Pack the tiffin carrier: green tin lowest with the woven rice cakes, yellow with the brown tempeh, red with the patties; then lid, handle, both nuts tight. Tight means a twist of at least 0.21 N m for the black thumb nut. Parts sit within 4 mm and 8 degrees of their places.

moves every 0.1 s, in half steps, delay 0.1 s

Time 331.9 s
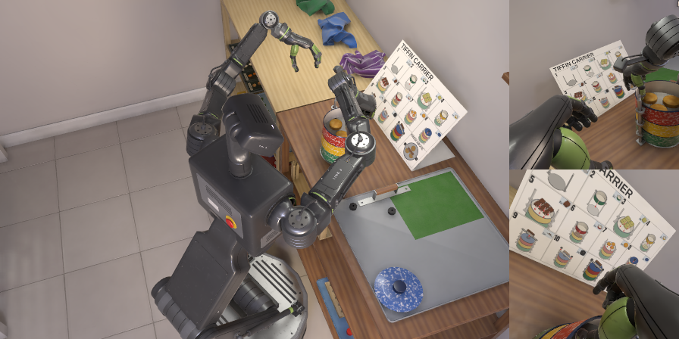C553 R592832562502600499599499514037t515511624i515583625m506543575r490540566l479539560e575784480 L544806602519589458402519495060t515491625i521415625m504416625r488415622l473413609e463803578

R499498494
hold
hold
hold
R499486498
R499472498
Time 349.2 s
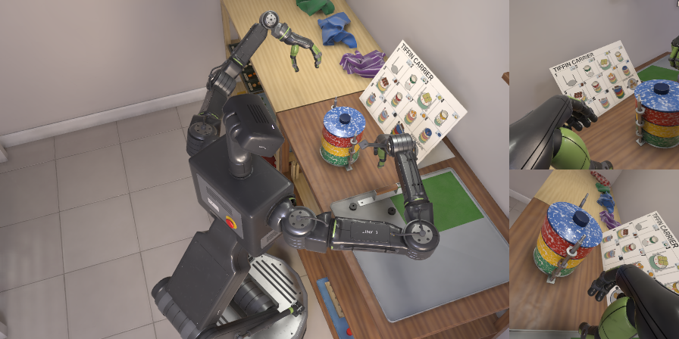C553 R600824504499600501502499600040t515520624i524574625m506574625r490540566l479539559e604786405 L545806602519589458402519495060t515491625i521415625m504416625r488415622l473413609e463803578

R538548471500464500500
R535550474499466498500
R529552477499470498500
R519548483500480500500
R509538490500490500500
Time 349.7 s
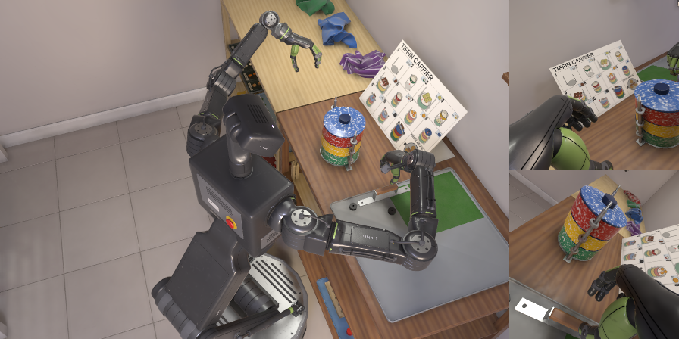C553 R609838498500600500472500596040t515520624i524574625m506574625r490540566l479539559e603794401 L545806602519589458402519495060t515491625i521415625m504416625r488415622l473413609e463803578

R501522497
R499508498
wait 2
R497498499
hold
R496498502
hold
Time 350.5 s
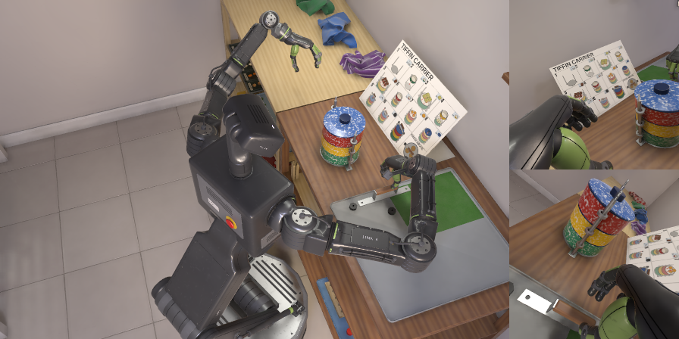C553 R610843497500600500470500595040t515520624i524574625m506574625r490540566l479539559e603796401 L545806602519589458402519495060t515491625i521415625m504416625r488415622l473413609e463803578

hold
R497498499
hold
R499500498
R498510496500498500500
R498522496500496500500t500505500i500495500m500496500
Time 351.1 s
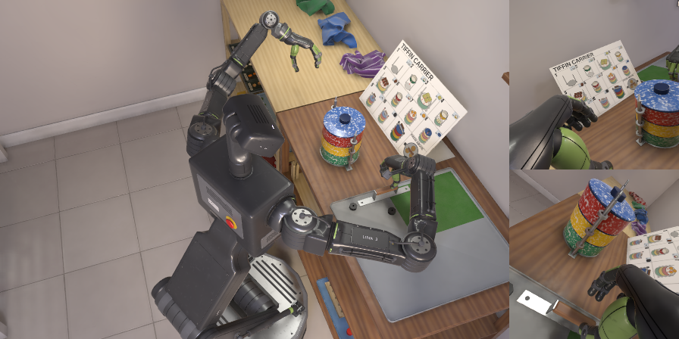C553 R610844497500600500469500595040t515520624i524574625m506574625r490540566l479539559e603797401 L545806602519589458402519495060t515491625i521415625m504416625r488415622l473413609e463803578

R498538494502494499500
R498544494502492499500i500495500m500496500e500514504
R498538494t500503500i500497500m500496500e501510506
R499526498m500499500e501508508
R499516498t500502500i500496500m500496500
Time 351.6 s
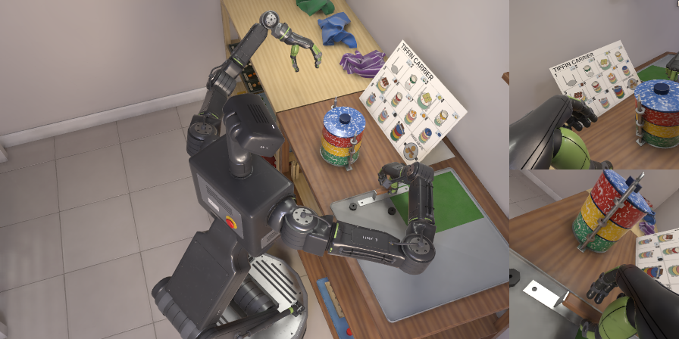C553 R610853497500600500465500594029t515525624i524568625m506569625r490540566l479539559e603800401 L545806602519589458402519495060t515491625i521415625m504416625r488415622l473413609e463803578

R497508499t500503500i500495500m500496500
Rt500503500i500495500
Rt500503500i500495500m500496500
Rt500503500i500495500m500496500
Rt500504500i500495500m500496500
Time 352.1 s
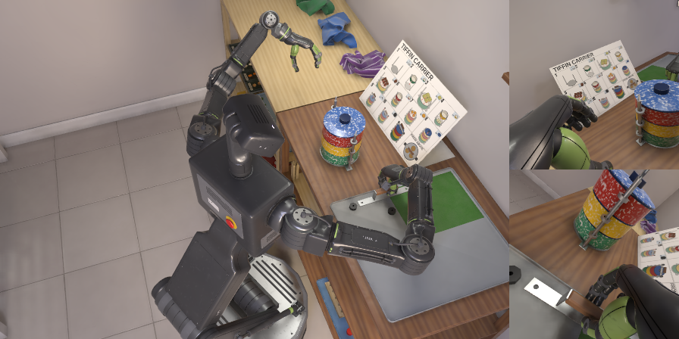C553 R610855497500600500465500594018t515529624i524561625m506563625r490540566l479539559e603801401 L545806602519589458402519495060t515491625i521415625m504416625r488415622l473413609e463803578

Rt500499500i500495500m500496500
Ri500500499m500496500
Ri500500499m500496500
Rm500496500
R499498498t500505499i500498500m500499499
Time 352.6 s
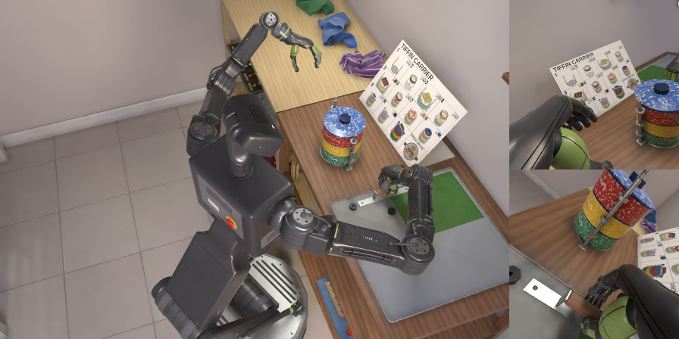C553 R610855497500600501465500594017t515527624i524559625m506558625r490540566l479539559e603800401 L545806602519589458402519495060t515491625i521415625m504416625r488415622l473413609e463803578

Rt501512497i499495499m500497498r500500498l500500499
Rt501518495i498492498m500494497r500500497l500500497
R499496498t501517495m500493496
R497484499i499491497m499492496r500500497l501500497
R496466502500502500500r500500497
R487444506500510500500l501501498
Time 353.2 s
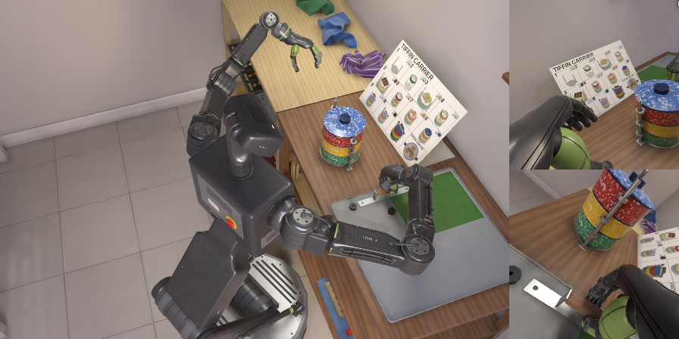C553 R610854497500600500465500594013t515530624i523558625m506558625r490540562l479539556e603800401 L545806602519589458402519495060t515491625i521415625m504416625r488415622l473413609e463803578

R477430508499518498500i498492497m500492497r500500497l500500498
R465426511499528498500
R458428514500534500500r500501497l500500498
R455432517500536500500e500464504
R455432517500538500500e503460516
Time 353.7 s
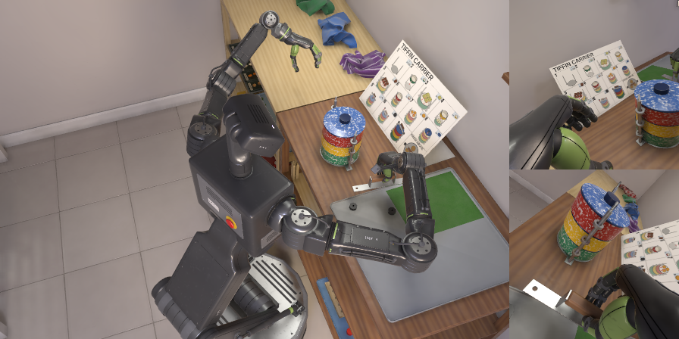C553 R603837499500600500484500599013t515530624i523558625m506558625r491540558l479540553e603794399 L545806602519589458402519495060t515491625i521415625m504416625r488415622l473413609e463803578

R455432517500538500500r499501499l500501499
R455434517500538500500
R457434521500538500500
R458436524500536500500r500501499l500501499
R461438530500536500500
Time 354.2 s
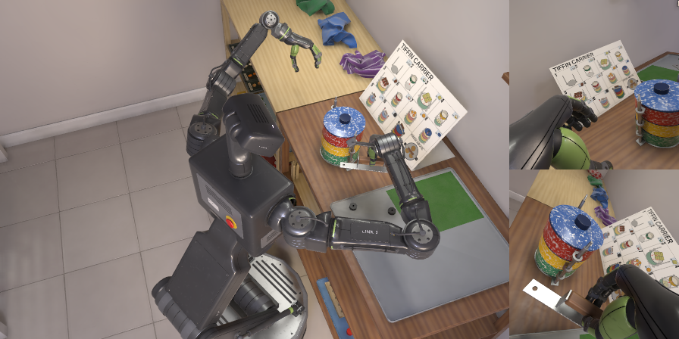C553 R591820504500600500519500598013t515530624i523558625m506558625r490542557l479541552e604784405 L545806602519589458402519495060t515491625i521415625m504416625r488415622l473413609e463803578

R463440535500538500500
R464444542500538500500e489442576
R468446546500536500500e483442581
R470448552500536500500
R472452556500538500500
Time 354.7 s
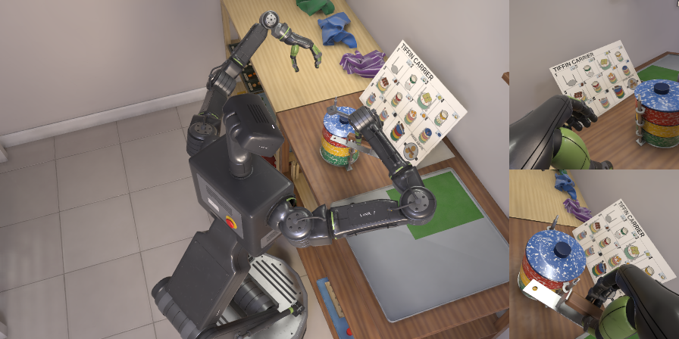C553 R581805515500600500551500586013t515530624i523558625m506558625r490542556l478542551e602770424 L545806602519589458402519495060t515491625i521415625m504416625r488415622l473413609e463803578

R475456559499538498500
R478460561499536498500
R487468562500536500500
R497478564502536499500
R509490566502536499500
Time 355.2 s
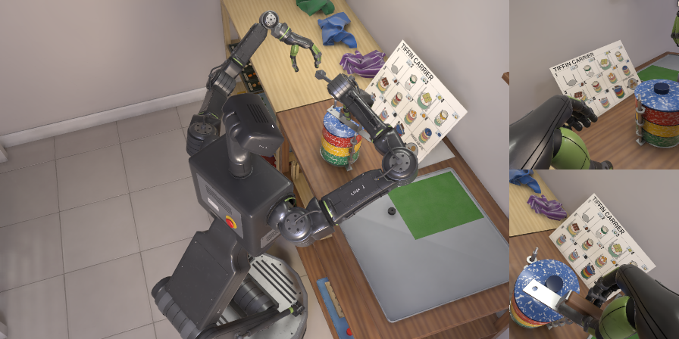C553 R575794531500600499577500564013t515530624i523558625m506558625r490542556l478542551e592759447 L544806602519589458402519495060t515491625i521415625m504416625r488415622l473413609e463803578

R517502569502536499500e448494577
R519510566502534499500
R517514556501530497500
R512520534499518498500
R506524513500508500500
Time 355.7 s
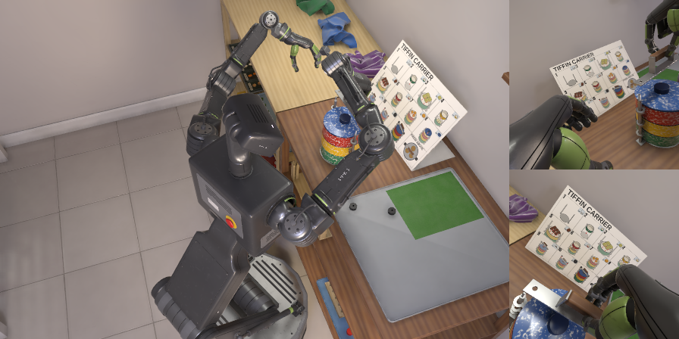C553 R579795550500600500593500536013t515530624i523558625m506558625r490542556l478542551e579758467 L544806602519589458402519495060t515491625i521415625m504416625r488415622l473413609e463803578

R504516498502502499500
R500506496
hold
hold
hold
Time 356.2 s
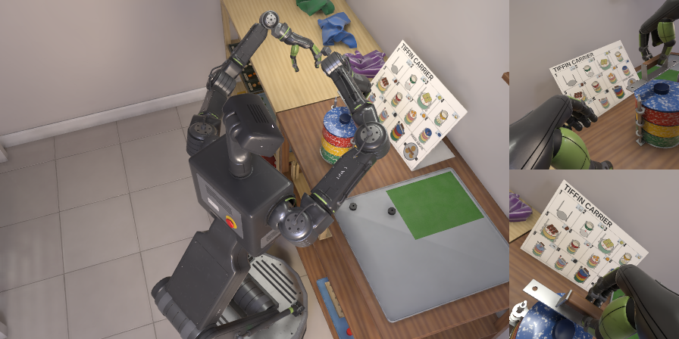C553 R580799552500600500594500533013t515530624i523558625m506558625r490542556l478542551e579761469 L545806602519589458402519495060t515491625i521415625m504416625r488415622l473413609e463803578

hold
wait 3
R500496496
R502496495
hold
hold
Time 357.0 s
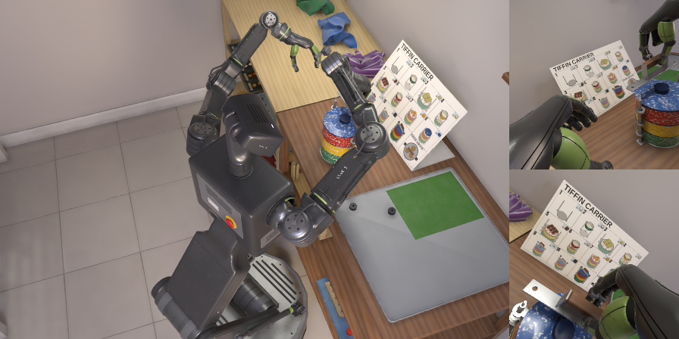C553 R580799552500600500594500533013t515530624i523558625m506558625r490542556l478542551e579761469 L544806602519589458402519495060t515491625i521415625m504416625r488415622l473413609e463803578

hold
R487498490502502499500
R477500486503504497500
R474500485503504497500
R477500486503502497500
R485504491
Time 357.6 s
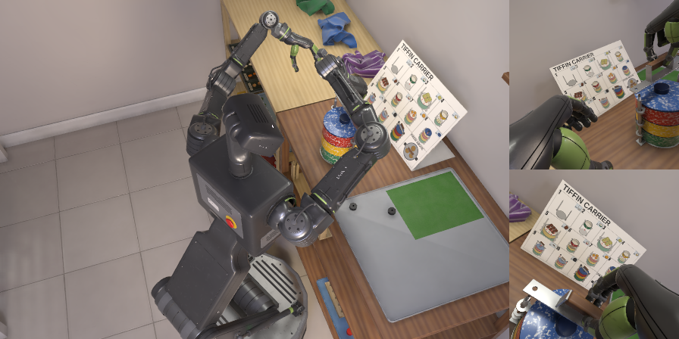C553 R576800550502600501595498531013t515530624i523558625m506558625r490542556l478542551e579760468 L544806602519589458402519495060t515491625i521415625m504416625r488415622l473413609e463803578

R496508495
R501510497
R500510496
R500510496
R498508496
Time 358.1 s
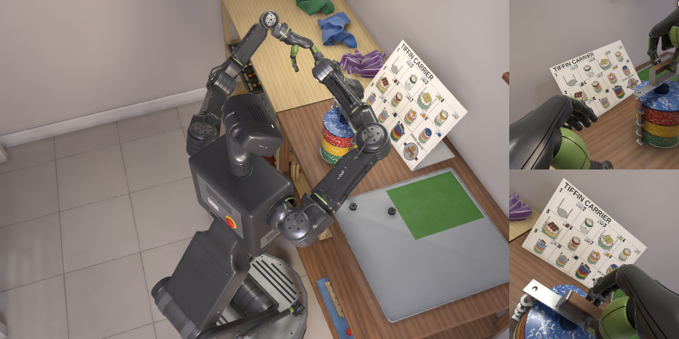C553 R574802549503600502595497531013t515530624i523558625m506558625r490542556l478542551e580761468 L544806602519589458402519495060t515491625i521415625m504416625r488415622l473413609e463803578

hold
hold
R500500496
hold
R500498496500502500500
hold
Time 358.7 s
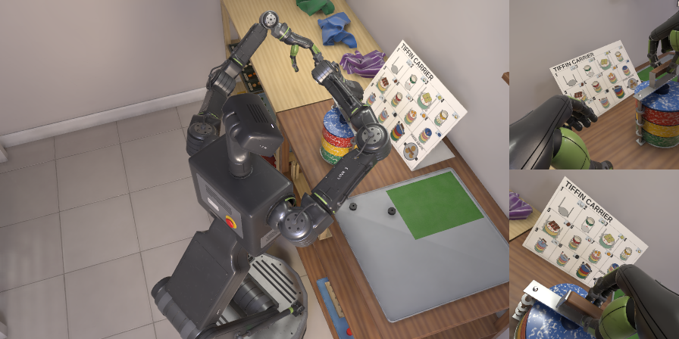C553 R574804549503600502595497531013t515530624i523558625m506558625r490542556l478542551e580762469 L544806602519589458402519495060t515491625i521415625m504416625r488415622l473413609e463803578

R500498496
hold
hold
R500504496
R500510496e500500500
R500514496
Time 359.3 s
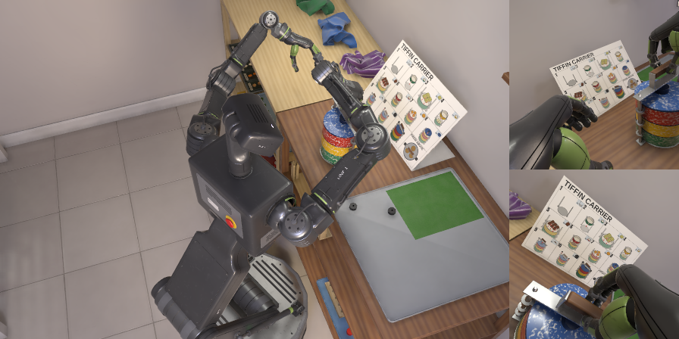C553 R574804550503600502595497530013t515530624i523558625m506558625r490542556l478542551e580762469 L544806602519589458402519495060t515491625i521415625m504416625r488415622l473413609e463803578

R501514493t501512497i499494498m499494497r500501500
R501514493t500504499i500498499m500498499r500501500
R504512494t499499500i500501500m500501500r500499500
Rt499497500i500503500m500503500r500499500
Rt499495500i500505500m500505500
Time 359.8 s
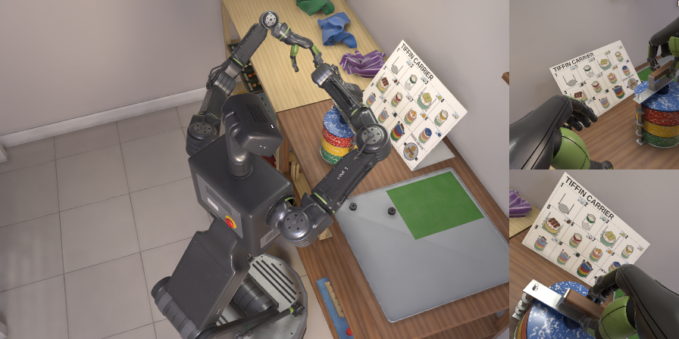C553 R574807549503600502595497530016t516528624i524559625m506559625r490542556l478542551e580762469 L545806602519589458402519495060t515491625i521415625m504416625r488415622l473413609e463803578

Rt500493500i500510500m500511500r500499504l500499504
Rt500498500l500499503
Rr500499507l501498506
Rl500499503
R500490496r500499504l500500503
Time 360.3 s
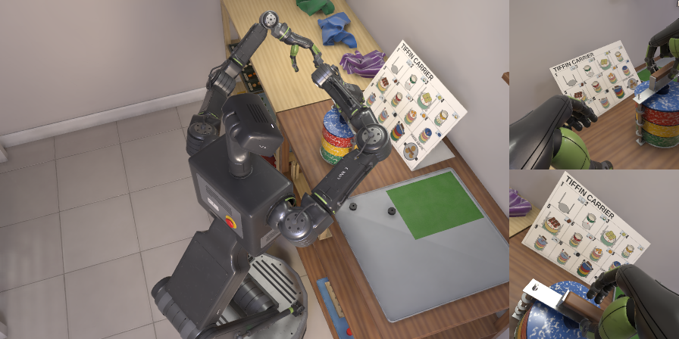C553 R574807549503600502595497530030t515524624i524569625m506570625r490541563l479539556e580762469 L544806602519589458402519495060t515491625i521415625m504416625r488415622l473413609e463803578

R498474496r500500502l500500502
R504464483500498500500t500496500i500504500m500504500r500500502l501499502
R512466458500494500500l500500501
R523482431500492500500l500500501
R529506411501490502500
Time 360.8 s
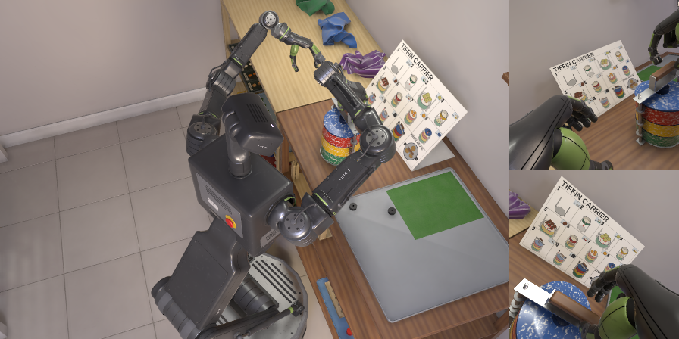C553 R576801544503600502594497533037t515521624i524572625m506573625r490540566l478539559e582760465 L544806602519589458402519495060t515491625i521415625m504416625r488415622l473413609e463803578

R535526404499488503500e558512412
R537538408498486501500e553518410
R539546414498486501500e546528410
R544552420498488501500e541538413
R547556423498488501500e536542411
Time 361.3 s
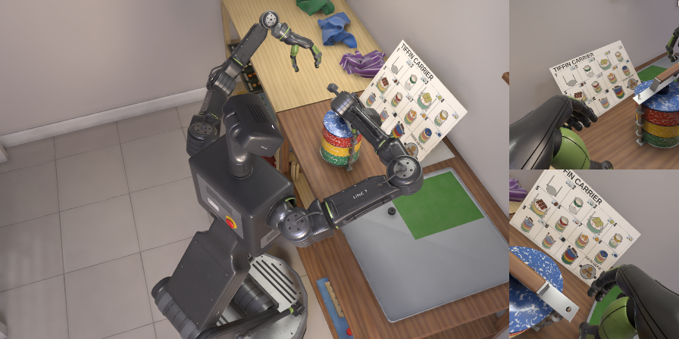C553 R586810520502600502590497544038t515520624i524573625m506574625r490540566l478539559e597764441 L544806602519589458402519495060t515491625i521415625m504416625r488415622l473413609e463803578

R548558425499488503500e528540408
R546560426499488503500
R546562426498488501500
R545562426498488501500
R545562426498488501500
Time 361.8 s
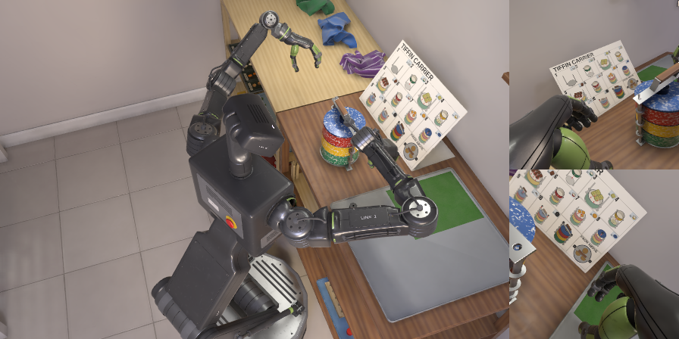C553 R599826501501600501584499554038t515520624i524573625m506574625r490540566l478539559e604775416 L544806602519589458402519495060t515491625i521415625m504416625r488415622l473413609e463803578

R544562429500488500500
R544564429500488500500
R539562433501488502500
R532562443499490503500
R521552463500494500500e486516462
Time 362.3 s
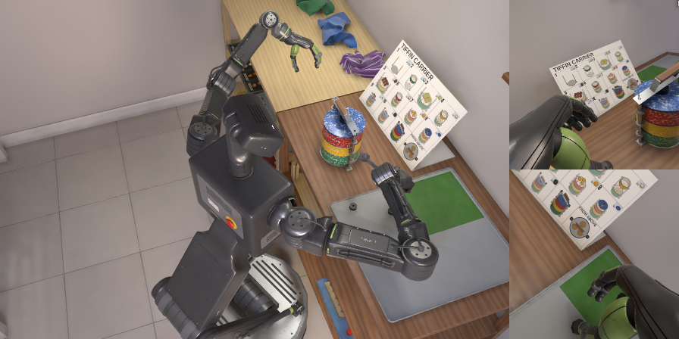C553 R612845482500600500577500563038t515520624i524573625m506574625r490540566l478539559e599789388 L545806602519589458402519495060t515491625i521415625m504416625r488415622l473413609e463803578

R510540483e494508487
R502524495
hold
hold
hold
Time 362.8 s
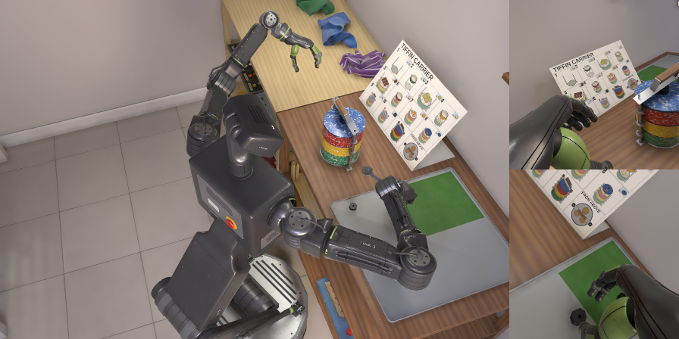C553 R613852479500600500577500564038t515520624i524573625m506574625r490540566l478539559e599790386 L545806602519589458402519495060t515491625i521415625m504416625r488415622l473413609e464803578

hold
hold
R498498501
R499498503
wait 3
R498508494500496500500
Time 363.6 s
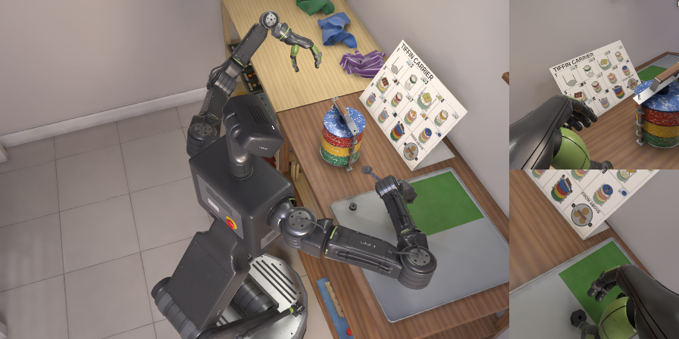C553 R613852480500600500577500564038t515520624i524573625m506574625r490540566l478539559e599790387 L545806602519589458402519495060t515491625i521415625m504416625r488415622l473413609e464803578

R499518492500494500500t500503500i500497500m500497500
R499530492500494500500t500505500i500499500m500499500
R499536494500496500500t500503500i500498500m500497500
R498532496t500503500i500499500m500499500
R497522497t500503500i500496500m500496500
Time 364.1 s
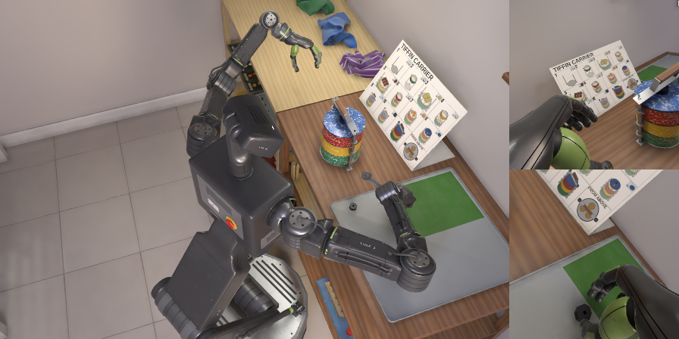C553 R614858479500600500574500567033t515524624i524571625m506572625r490540566l478539559e598792386 L545806602519589458402519495060t515491625i521415625m504416625r488415622l473413609e464803578

R497514499i500496500m500496500
R499508498t499503500i500496500
Rt499503500i500496500m500496500
Rt500503500i500496500m500496500
Rt500499500i500501500m500496500
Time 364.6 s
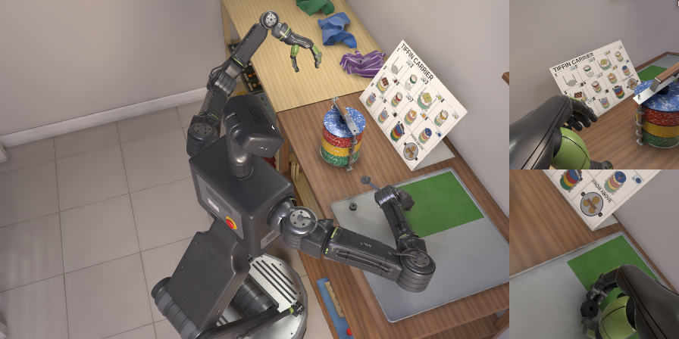C553 R613862478500600500574500567023t515528624i524566625m506566625r490540566l478539559e599793386 L545806602519589458402519495060t515491625i521415625m504416625r488415622l473413609e464803578

Rt501500500i500499500m500501500
Rt500505499i500498500m500500499
Rt501510498i499495499m500498499r500500497l501500498
Rt500505499i499497499m500498500
Rt501504499i499496499m500497500r500500497l501500497
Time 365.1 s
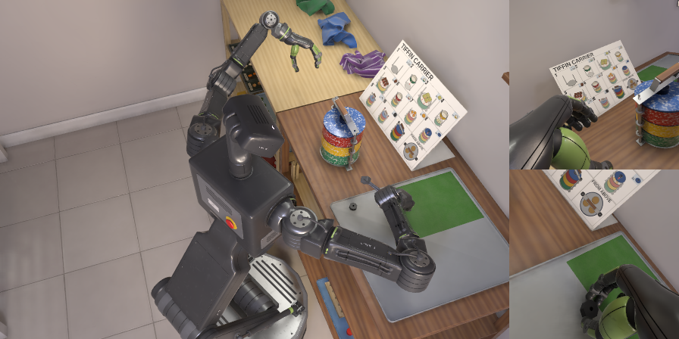C553 R613862478500600500574500567022t515529624i524565626m506565625r490540565l478539559e599793386 L545806602519589458402519495060t515491625i521415625m504416625r488415622l473413609e464803578

Rt501505499i500495499m500497499r500500497
Rt501507499l500500498
Rt501508498r500500497l500500498
R498496501t501509498i499495499m500497499r500500497l500501498
R498482501l501501498
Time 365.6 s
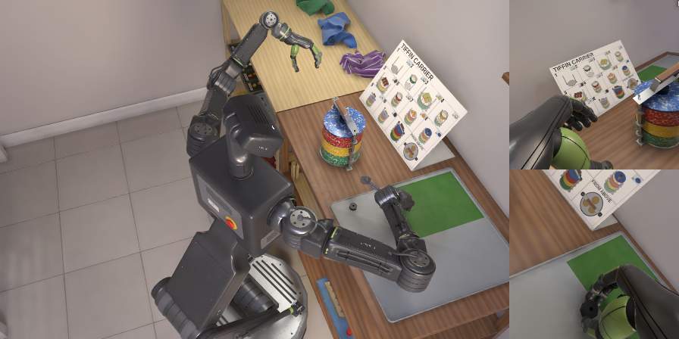C553 R613862478500600500574500567021t515528624i524565626m506564625r490540561l479539555e599793386 L545806602519589458402519495060t515491625i521415625m504416625r488415622l473413609e464803578

R498464505i499494498m500496499r500501498l500501498
R499444522t501509498r500501498l500501498
R497430543e515472539
R496424561t501510498r499501498l500501499e520464557
R491422571500498500500l500501499
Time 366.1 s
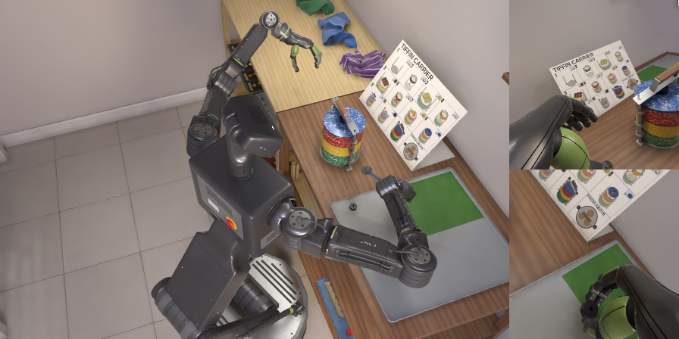C553 R613851483500600500574500567020t515529624i524564625m506564625r491541557l479541552e600790390 L545806602519589458402519495060t515491625i521415625m504416625r488415622l473413609e464803578

R483424577r499501499
R475428578r500502499
R468432577t501511497
R461434577i499494498m500496498
R458436579e497458589
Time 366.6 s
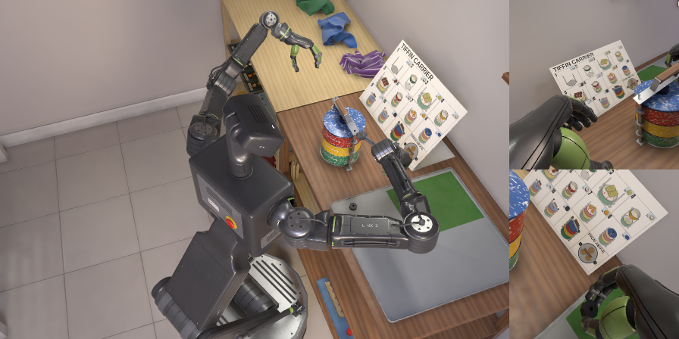C553 R608832504500600500574500568020t515529624i524564625m506564625r490543556l478542551e604781410 L545806602519589458402519495060t515491625i521415625m504416625r488415622l473413609e463803578

R458436579i499493498m500495498e490454587
R460436578
R459438576
R459438576
R459436576
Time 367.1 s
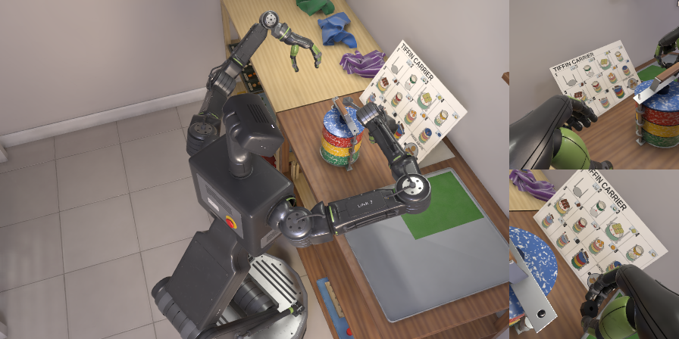C553 R597815525500600500574500568020t515529624i524564625m507564625r490543556l478542551e601770433 L544806602519589458402519495060t515491625i521415625m504416625r488415622l473413609e463803578

R457438577502498499500
R455444578e453468583
R450452580e445470585
R446464582
R440480582
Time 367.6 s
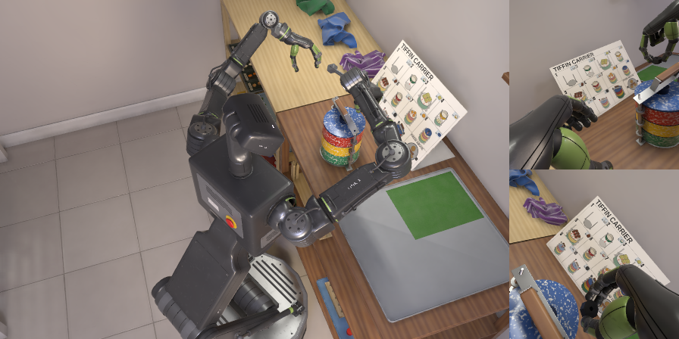C553 R584801547500600500573500568020t515529624i524564625m507564625r490543556l478542551e589762456 L544806602519589458402519495060t515491625i521415625m504416625r488415622l473413609e463803578

R439492581
R442500573
R448504561
R466514538
R487520514e480506519
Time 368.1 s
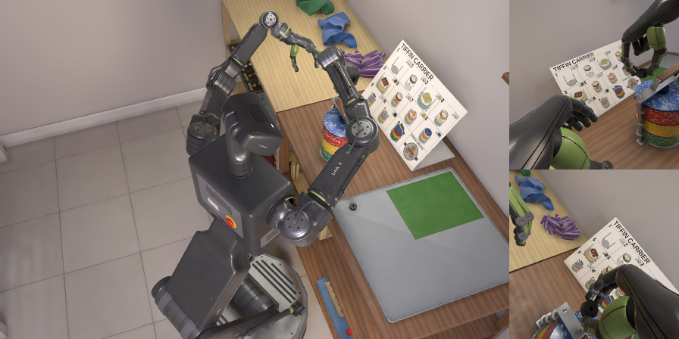C553 R567799570500600500573501568020t515529624i524564625m507564625r490543556l478542551e570763478 L544806602519589458402519495060t515491625i521415625m504416625r488415622l473413609e463803578

R498514501e493504505
Rt502512497
hold
hold
hold
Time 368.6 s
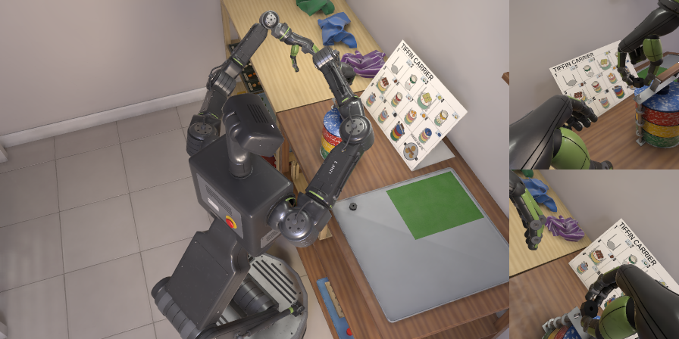C553 R567802571500600500573500568020t515529624i524564625m507564625r490543556l478542551e570764479 L545806602519589458402519495060t515491625i521415625m504416625r488415622l473413609e463803578

hold
hold
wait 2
R502498495
R501498493
hold
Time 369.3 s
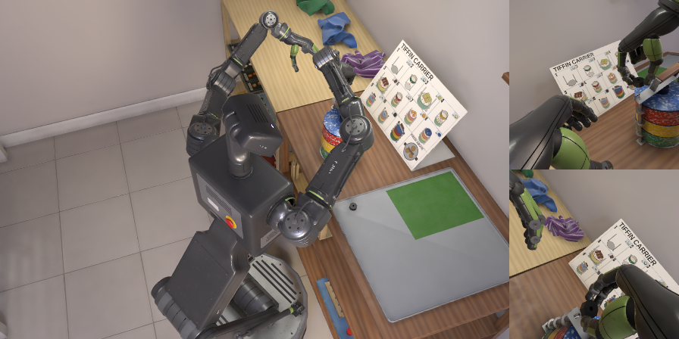C553 R567802571500600500573500568020t515529624i524564625m507564625r490543556l478542551e570764478 L544806602519589458402519495060t515491625i521415625m504416625r488415622l473413609e463803578

hold
hold
R500512496497500499500
R500526496
R500530496497500499500
R500522496497500499500
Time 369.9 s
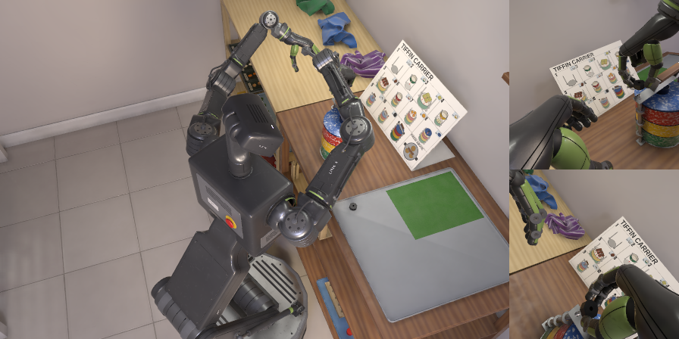C553 R567805570500600499573501568020t516529624i524564625m507564625r490543556l478542551e570765479 L544806602519589458402519495060t515491625i521415625m504416625r488415622l473413609e463803578

R500512496
hold
hold
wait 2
R499500498
R499504498
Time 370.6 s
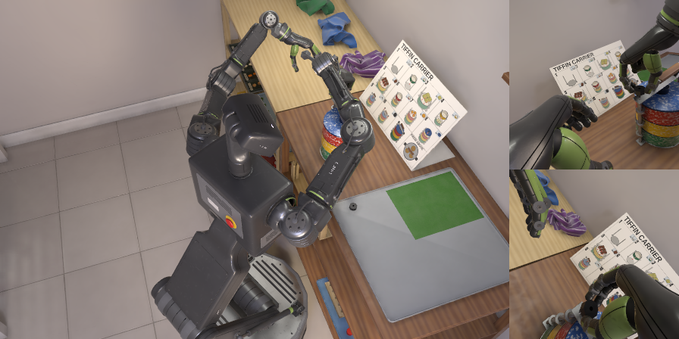C553 R567809570501600498573501568020t516529624i524564625m507564625r490543556l478542551e571766479 L544806602519589458402519495060t515491625i521415625m504416625r488415622l473413609e463803578

R499508498
R501508497503500501500
hold
hold
hold
